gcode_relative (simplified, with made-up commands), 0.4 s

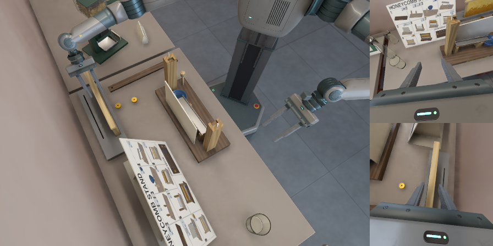R 685 -639 190, 32 44 -84, 81 -59 0, 47. L 599 193 309, 54 -44 -72, -67 -74 -5, 66. Base. Camera 1086 12 1178, -39 -16 -91, -40 91 1

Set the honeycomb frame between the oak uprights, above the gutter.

T1 G91 G1 X4.2 Y6.3 Z-14.5
